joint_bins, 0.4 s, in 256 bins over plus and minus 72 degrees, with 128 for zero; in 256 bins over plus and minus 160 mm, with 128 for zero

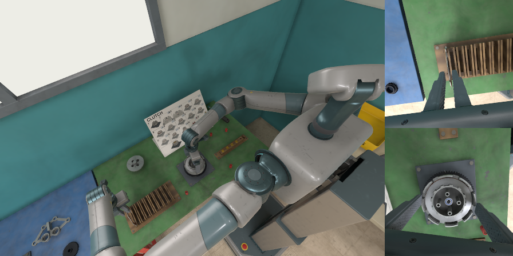R joints 73 -16 -97 83 74 -86 26, 426 247 95, -1 0 -100, -96 27 0, 122. L joints 84 95 -100 98 -92 73 2, 390 689 147, 0 0 -100, -1 -100 0, 16. Torso joints 816. Base. Camera -1 473 1065, 53 -30 -80, -57 -82 -8

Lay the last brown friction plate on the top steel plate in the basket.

128 128 128 128 128 128 128 243 126 127 127 127 128 125 128 31 128 128 128 128
